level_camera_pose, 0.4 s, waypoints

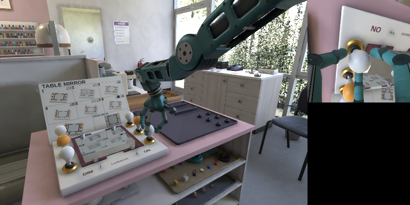R -26 337 680, -25 96 -7, -93 -26 -26, 53, tips 0 -34 152, 30 17 153, -30 17 152. Base. Camera 427, -1 30 95, 100 2 0
R494584420475596493407474474053t500500500i500500500m500500500 B500500500

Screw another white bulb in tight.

R493584420491596475466474410053
